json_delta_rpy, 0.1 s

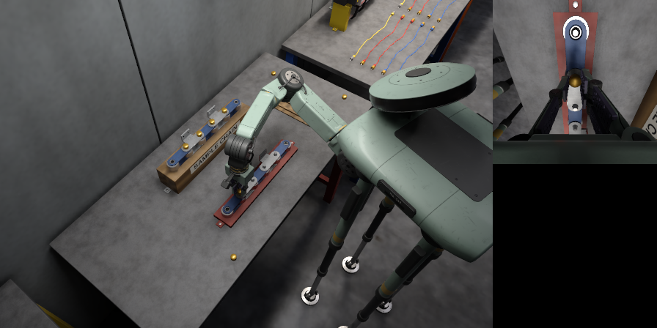R 401 383 86, 0 -1 -100, 95 30 0, 19. Base. Camera -203 782 1259, 47 -33 -81, -58 -82 0

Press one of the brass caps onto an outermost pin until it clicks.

{"arm": {"position": {"x": 0.1, "y": 0.2, "z": -4.8}, "grip": 0.00}}
